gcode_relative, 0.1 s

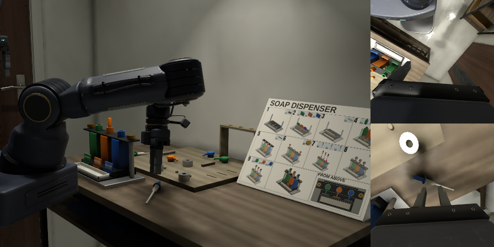R 335 -357 848, -20 -4 -98, -71 -68 18, 30. L 311 230 1124, 0 0 -100, 0 100 0, 110. Base. Camera -790 -903 1192, 92 37 -16, 37 -93 0

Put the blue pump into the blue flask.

T1 G91 G1 X5.5 Y1.1 Z1.8 A1.8 B-0.2 C8.9 S29.6
T2 G91 G1 X0.3 Y0.0 Z-0.1
